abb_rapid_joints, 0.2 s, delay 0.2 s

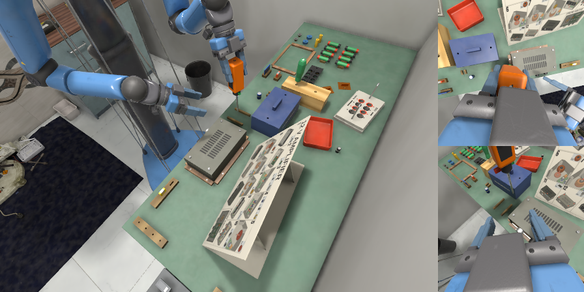R joints -22 -31 122 34 -45 -43, 347 -16 191, 52 63 -57, 77 -64 0, 76. L joints -19 -3 133 2 -104 0, 439 85 287, 39 -17 -90, -35 -94 2, 46. Torso joints 816. Base. Camera 782 -399 780, -39 39 -83, 80 59 -9
T_ROB_R: MoveAbsJ [-21.9,-31.4,122.4,33.6,-44.6,-42.6], vmax, fine, tool0;
T_ROB_R: g_MoveTo 76.0;
T_ROB_L: MoveAbsJ [-19.1,-3.1,132.5,1.8,-104.2,-0.4], vmax, fine, tool0;
T_ROB_L: g_MoveTo 46.0;
Set_torso [816.4];
Set_base [0.0,0.0,0.0];

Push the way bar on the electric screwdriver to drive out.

T_ROB_L: MoveAbsJ [-25.8,-4.9,131.8,4.2,-104.3,-8.3], vmax, fine, tool0;
T_ROB_L: g_MoveTo 36.2;
Set_base [-0.1,0.1,0.0];
